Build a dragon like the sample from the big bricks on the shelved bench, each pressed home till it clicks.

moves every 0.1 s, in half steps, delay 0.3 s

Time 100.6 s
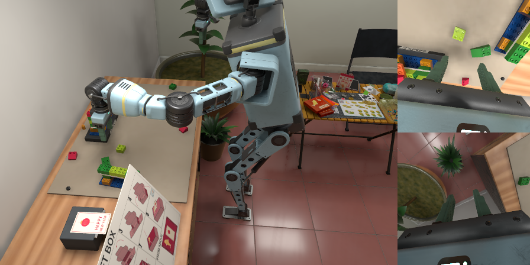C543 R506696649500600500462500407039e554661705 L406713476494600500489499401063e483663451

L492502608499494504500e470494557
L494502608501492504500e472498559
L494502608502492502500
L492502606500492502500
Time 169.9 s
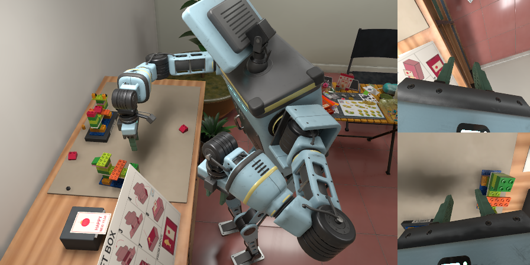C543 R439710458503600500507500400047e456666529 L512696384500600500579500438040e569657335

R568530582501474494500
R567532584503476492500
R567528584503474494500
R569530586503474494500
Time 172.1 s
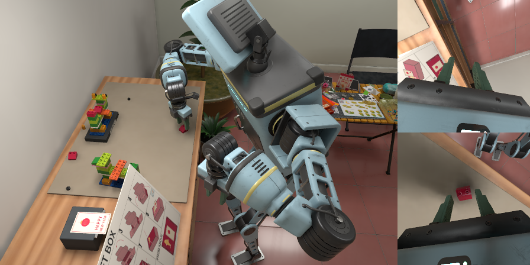C543 R482736512511599509564499423047e471680584 L512696384500600500579500438040e569657335

R500506500
hold
hold
R500500500502500500473
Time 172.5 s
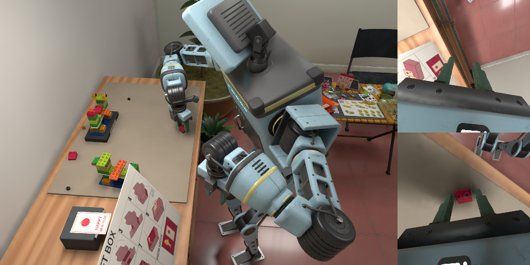C543 R482740512512599509564499423047e471682584 L512696384500600500579500438040e569657335

hold
R500500500500500500500
hold
R500496500
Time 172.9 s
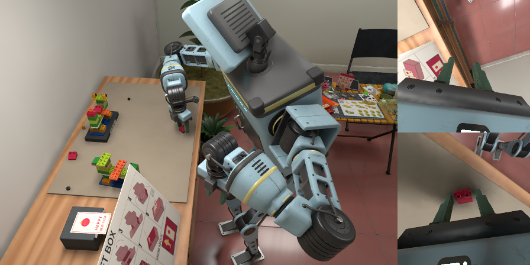C543 R482740512511599509564500423045e471682583 L512696384500600500579500438040e569657335

R497480494
R488462482
R474454456500512500500
R461456430500522500500
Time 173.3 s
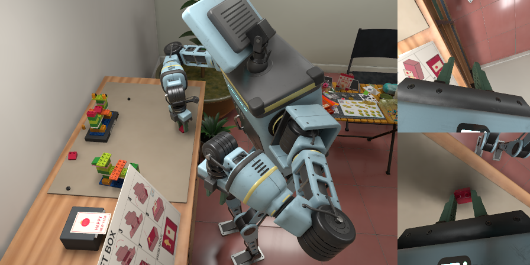C543 R482739512511599509564500423030e471681583 L512696384500600500579500438040e569657335

R455460415500528500500e458486422
R451466411500528500500e461484418
R451468411500528500500
R451468411500528500500
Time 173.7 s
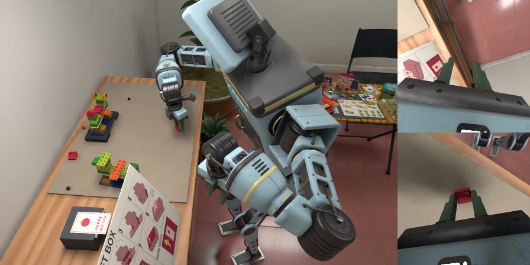C543 R477731503512599508558500418030e466679575 L512696384500600500579500438040e569657335

R451468411500528502500
R453470413500528502500
R451468411500528502500
R451468411498528502500
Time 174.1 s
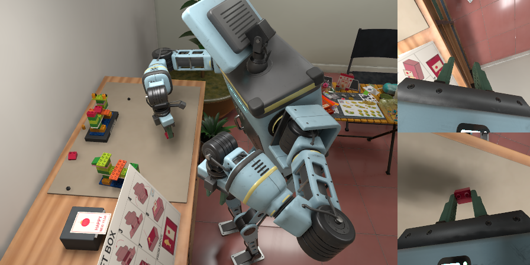C543 R466723484514599506539500408030e458676557 L512696384500600500579500438040e569658335

R450468410498528502500
R450468410500530502500
R450468410500530502500e508468408
R449470412500528502500e515466407
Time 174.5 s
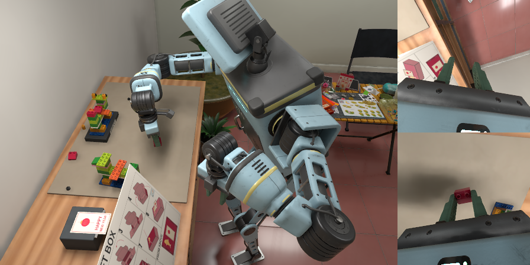C543 R456716464515599503519500402030e456673538 L512696384500600500579500438040e569657335

R453472417500528502500e522470410
R458478426500528502500e528474413
R467494445500524502500
R479510465500518502500
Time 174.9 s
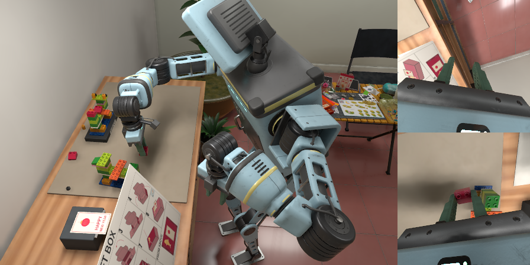C543 R445709445515599500497500400030e458667518 L512696384500600500579500438040e569657335

R488516484500510502500
hold
hold
hold
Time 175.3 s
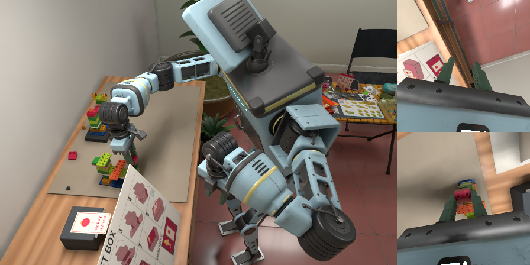C543 R438708433515599498479501402030e463663503 L512696384500600500579500438040e569657335

R500506500
R502512500
R502512500
R500510500
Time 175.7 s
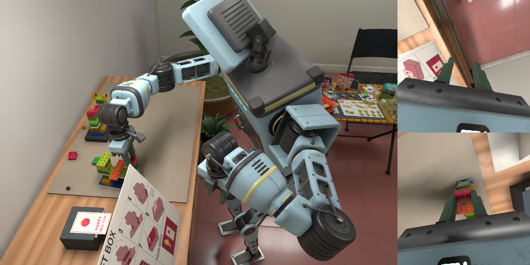C543 R438708432514599497478500402030e463664503 L512696384500600500579500438040e569657335

R500510500
R500510500
R500510500
R500512500
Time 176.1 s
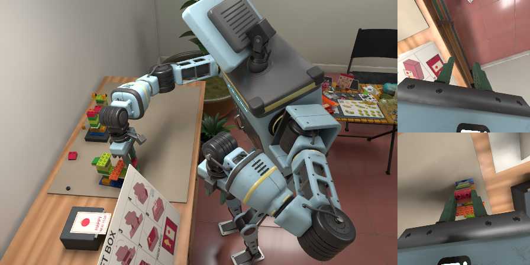C543 R438711432514599497478500402030e463665503 L512696384500600500579500438040e569657335

R500520500
R502526500
R502522500
R502520500
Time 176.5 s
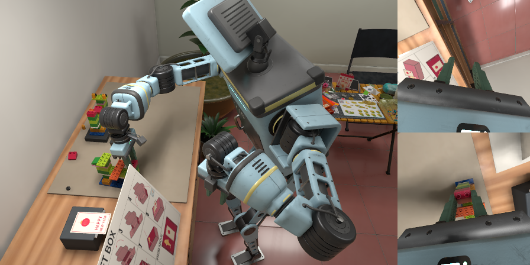C543 R438712432513599497478500402030e463666503 L512696384500600500579500438040e569657335

R500512500
R498502500
R500500500
R500500500
hold
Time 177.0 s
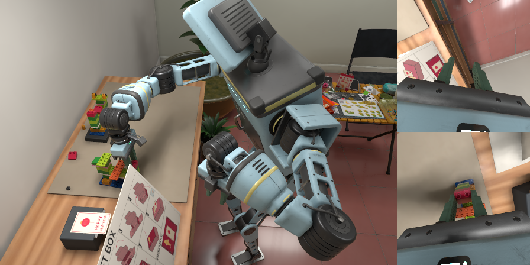C543 R438712432514599497478500402030e463666503 L512696384500600500579500438040e569657335

hold
R500500500500500500510
R500500500500500500509
hold
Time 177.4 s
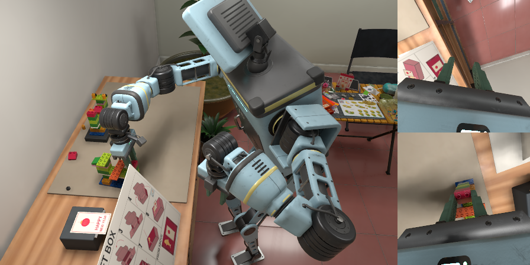C543 R438712432514599497478500402030e463666503 L512696384500600500579500438040e569657335

hold
R500496500
R500476502
R499454508500496500474
R494444531500484502500
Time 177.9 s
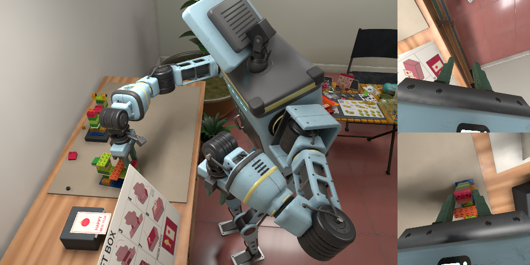C543 R438712432514599497478500402039e463666503 L512696384500600500579500438040e569657335

R486452559500470502500e479474552
R481476582502464502500e474486571
R480502592502464502500e475504581
R479514594500464502500e479512584
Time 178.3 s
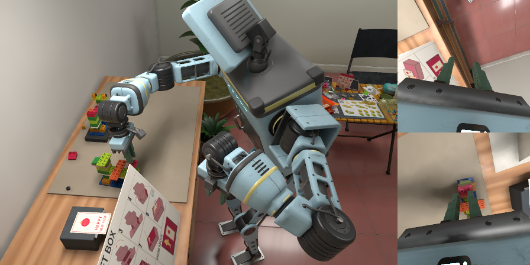C543 R438704435513599497483500401013e462662505 L512696384500600500579500438040e569657335

R480520592500464502500e485516585
R480520590500462502500e491514582
R480522592500462502500e495514582
R480520590500464502500e499512579
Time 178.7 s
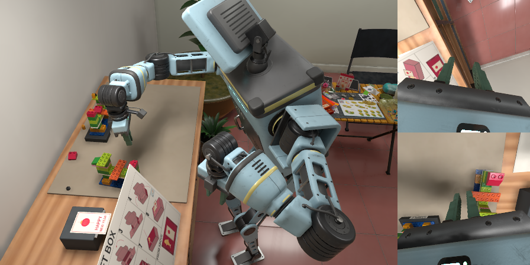C543 R433703454511599501510500401013e457662523 L512696384500600500579500438040e569657335

R480524592500464502500e503512579
R480522592500462502500
R480520592500464502500
R480520590500464502500
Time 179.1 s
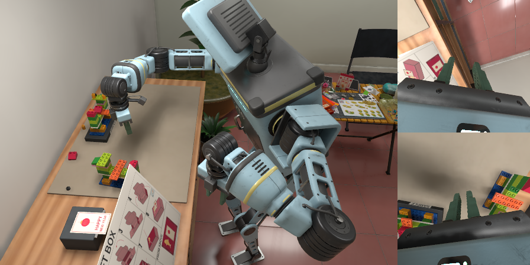C543 R429707474509600503537500407013e455665541 L512696384500600500579500438040e569657335

R480520590498464502500
R480522590498462500500
R480520592498462502500e525502570
R480520592498462502500e527500566
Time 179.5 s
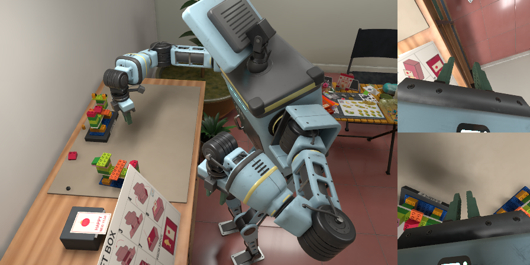C543 R424711494505600505562500421013e458667558 L512696384500600500579500438040e569657335

R480520590500464502500e528502560
R480520590498464502500e531504557
R480522590498464500500e531504553
R478520590498462502500
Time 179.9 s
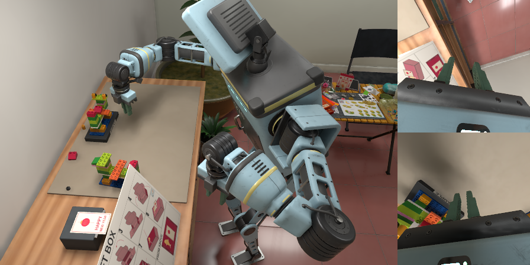C543 R419717516503600504583500444013e465669576 L512696384500600500579500438040e569657335

R480524590498462502500
R480520590498462502500
R480520590498464500500
R480520590498464500500
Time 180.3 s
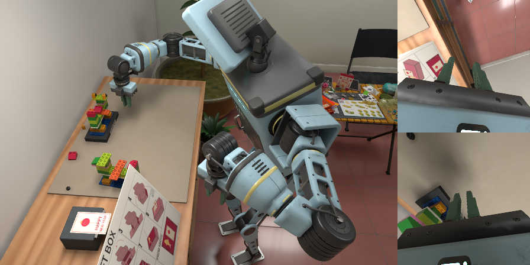C543 R415721535501600503595500469013e472670587 L512696384500600500579500438040e569657335

R480522590498462502500
R482522586498462502500
R483524582498464500500
R486528559498468500500e505500507
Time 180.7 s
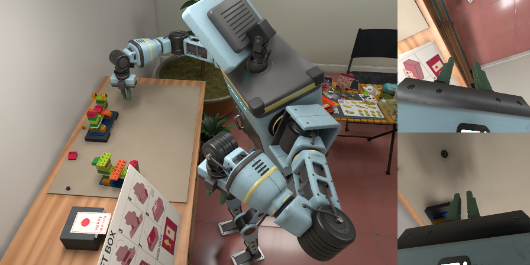C543 R411725553501600502600500492013e476671592 L512696384500600500579500438040e569657335

R491530535498474500500
R498518514500484500500
R499506504
hold
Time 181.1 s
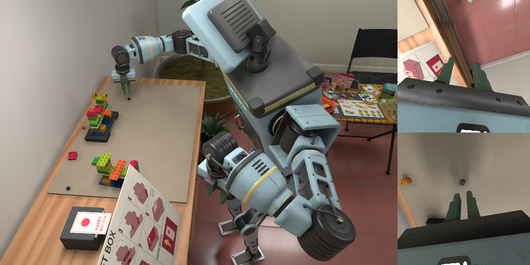C543 R408731570500600500598500519013e479671596 L512696384500600500579500438040e569657335

hold
R503508496
R505516493
R505524495
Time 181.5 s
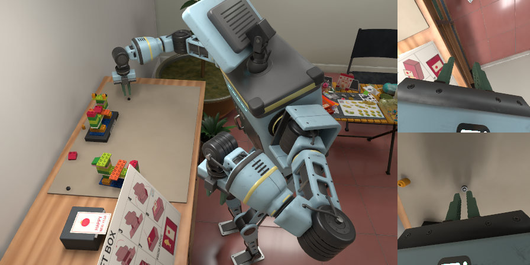C543 R407733571500600500597500525013e480672596 L512696384500600500579500438040e569657335

R502526498
R500522500
R500516500498500500500
R500510500
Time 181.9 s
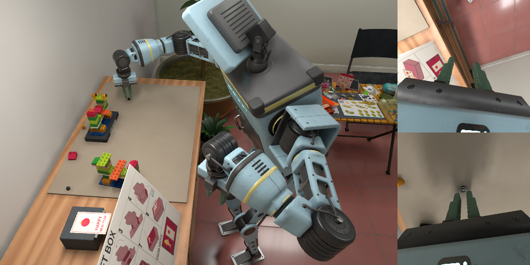C543 R408737570500600500597500526013e480673596 L512696384500600500579500438040e569657335

R500508500
hold
hold
R500504500500500500497
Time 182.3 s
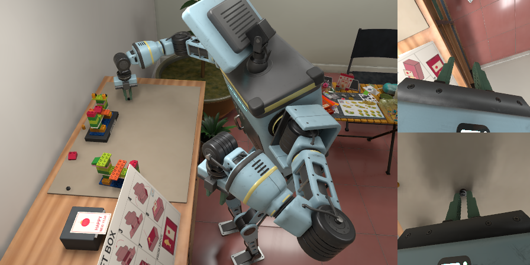C543 R408740571500600499597500525013e480674596 L512696384500600500579500438040e569657335

hold
R500504500500500500497
hold
hold
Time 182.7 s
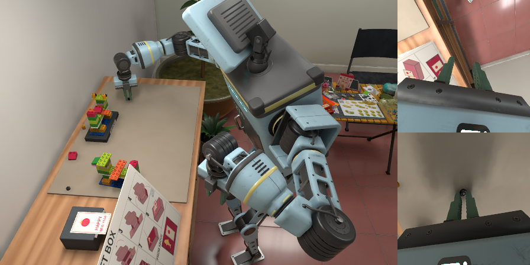C543 R408740571500600499597500525010e480674596 L512696384500600500579500438040e569657335

hold
R500504500500500500497
hold
hold
R500480500
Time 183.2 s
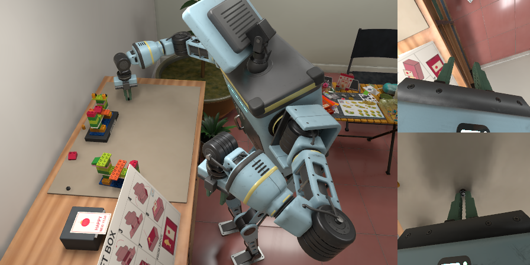C543 R408740571500600499597500525008e480674596 L512696384500600500579500438040e569657335

R500452500
R500420500
R500402500
R500390500
R500390500e494462497
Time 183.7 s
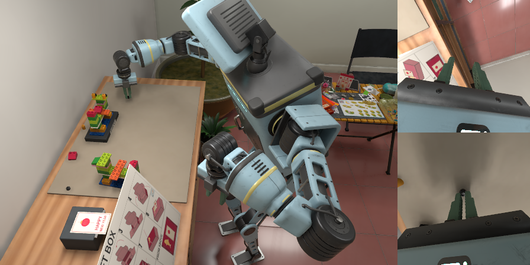C543 R408735570500600499597500525008e480673596 L512696384500600500579500438040e569657335

R500392502
R498394502
R500408500
R500428500
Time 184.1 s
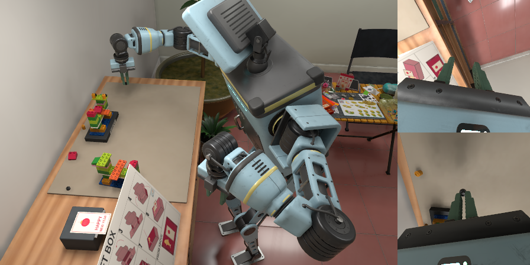C543 R408713570500600499597500525008e480666597 L512696384500600500579500438040e569657335

R500458500
hold
hold
hold
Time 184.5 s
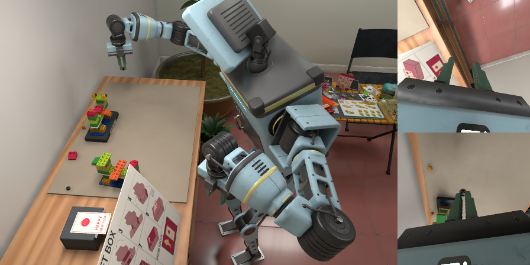C543 R408693571500600499597500525008e478660595 L512696384500600500579500438040e569657335

hold
hold
B500500506
B501500518
B501501531
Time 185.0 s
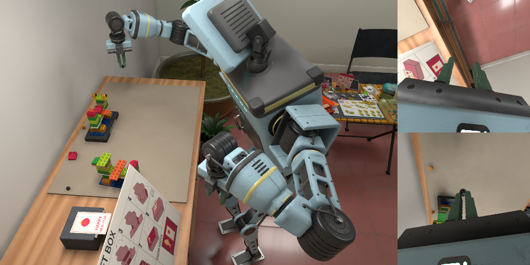C543 R408691571500600499597500525008e478660594 L512696384500600500579500438040e569657335

R498500498 B502501542
B502501553
B502502561
B502502568
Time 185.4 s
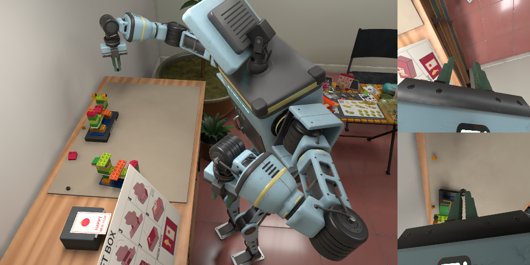C543 R402691560500600499595500531008e472660589 L518696380500600500583500443040e576657335

R500500500502500500500 B503502574
R500500498 B503502576
B503502576
B503502575
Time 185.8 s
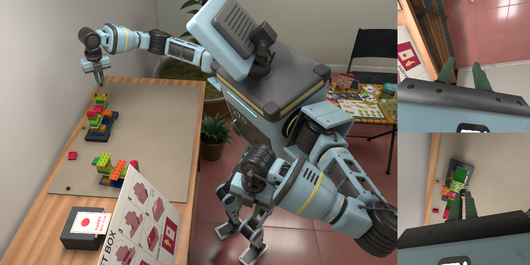C543 R390691525501600499587500549008e454660569 L538696371500600500592500460040e602657337

B503502572
B502502567
B502501559
B502501549
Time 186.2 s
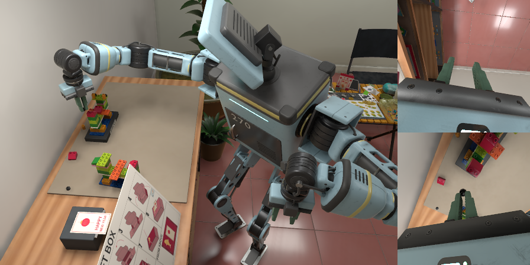C543 R384691482501600500574500568008e436660539 L563696365500600500598500482040e633657347

B502501538
B501501527
B500500514
R500500502498500500500
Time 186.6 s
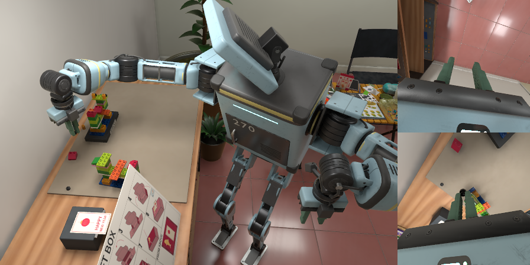C543 R386691449501600500561500579008e427659512 L582696365500600500600500499040e656657360

hold
hold
hold
hold
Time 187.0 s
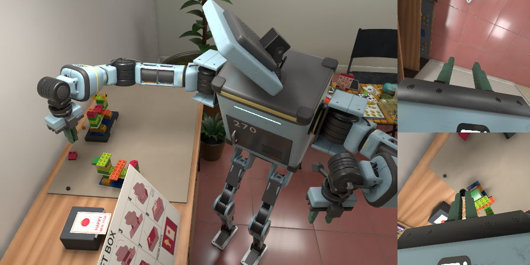C543 R387691443501600499558500581008e425660505 L586696365500600500600500503040e661657364

hold
hold
R518508500500514500500
R538518501500530500500
R548522504500536500500
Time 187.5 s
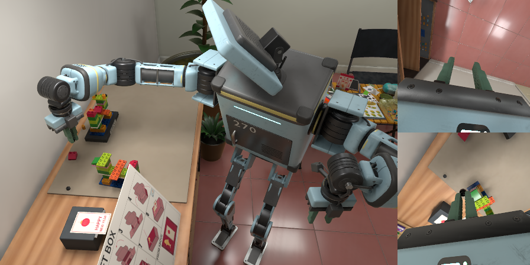C543 R387691443501600499558500581008e425660505 L586696365500600500600500503040e661657364

R550522503500536500500
R550524503500536498500
R550526503500536498500
R550526503500536500500
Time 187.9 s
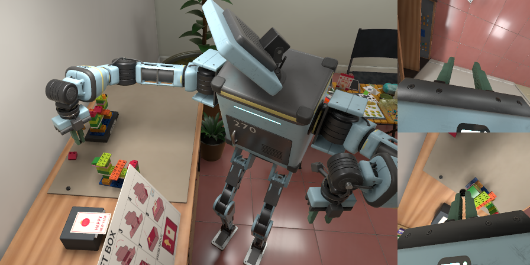C543 R393694443500600499572500570008e426661510 L586696365500600500600500503040e661657364

R546526502500536500500
R536530501500532498500
R524532501500524498500
R512522502500514500500
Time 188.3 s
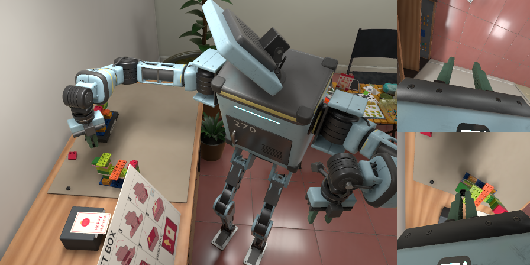C543 R404700444500600499588500548008e426663515 L586696365500600500600500503040e661657364

hold
hold
hold
R501506496
